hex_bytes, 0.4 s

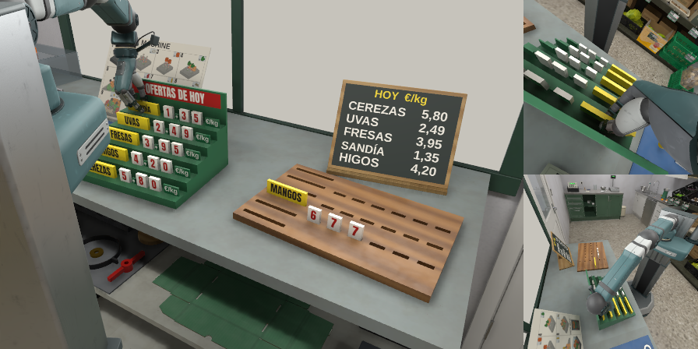R -336 419 1125, 35 90 24, -43 39 -81, 1, tips 14 35 125, 16 57 127, 7 44 66. Base. Camera 567, 1 49 87, 100 -2 0

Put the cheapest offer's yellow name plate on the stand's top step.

800800800800800800DA77FE7A07F57EF88D7E7800807829800800800
